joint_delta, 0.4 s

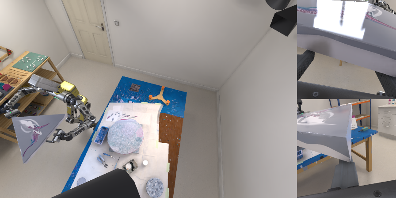R joints 60 60 -45 105 -53 41 -49, 504 -133 1119, 38 91 -15, 92 -37 8, 0. L joints 49 70 -28 90 -37 72 -65, 469 280 1118, 27 -93 -23, -96 -26 -7, 110. Torso joints 366. Base. Camera 496 1254 2489, -53 -17 -83, -42 91 7

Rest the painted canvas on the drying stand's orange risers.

R500502501503500499500501 L499502502503502498498500 B475500500
